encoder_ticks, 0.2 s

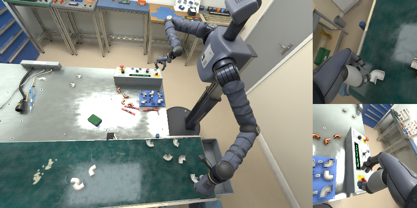R joints 83 31 -103 134 45 -105 128, 400 -105 276, -1 1 -100, 91 -42 -1, 31, tips 15 24 125, 24 70 126, 7 70 125, -10 40 66, -21 40 59. L joints -47 40 63 92 54 -71 11, 173 705 192, -14 -17 -98, -60 -76 22, 5, tips 15 -33 124, 15 -61 125, 6 -44 74, -9 -40 66, -21 -39 60. Torso joints 825. Base. Camera 507 752 1011, -9 -56 -83, -99 -2 13
2992,2402,874,3574,2565,851,3507,31,15,24,125,24,70,126,7,70,125,-10,40,66,-21,40,59,1518,2507,2765,3098,2662,1238,2176,5,15,-33,124,15,-61,125,6,-44,74,-9,-40,66,-21,-39,60,825,0,0,2048

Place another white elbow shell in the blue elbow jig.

2992,2402,874,3574,2565,851,3506,31,15,24,125,24,70,125,7,70,125,-10,40,66,-22,40,59,1523,2507,2751,3101,2650,1241,2187,5,15,-33,124,15,-61,125,6,-44,74,-10,-40,65,-21,-39,59,825,0,0,2048
